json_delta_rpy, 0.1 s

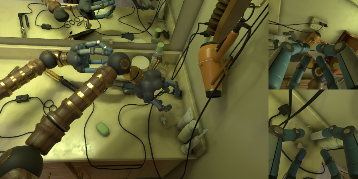R 738 -295 170, 16 -74 -65, -96 -26 5, 65, tips 0 -42 179, 42 0 178, 0 42 179, -42 0 178. L 801 -7 253, 19 -95 25, 88 28 39, 28, tips 0 24 179, 24 0 179, 0 -24 179, -24 0 179. Base. Camera 266 -212 852, 56 8 -82, 28 -96 10

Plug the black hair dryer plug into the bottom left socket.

{"right": {"position": {"x": 4.0, "y": -0.6, "z": -8.1}, "rotation": {"roll": -2.5, "pitch": 2.7, "yaw": 1.4}, "grip": 0.34}, "left": {"position": {"x": 4.6, "y": 6.4, "z": 3.2}, "rotation": {"roll": -0.5, "pitch": 3.4, "yaw": 0.6}}}
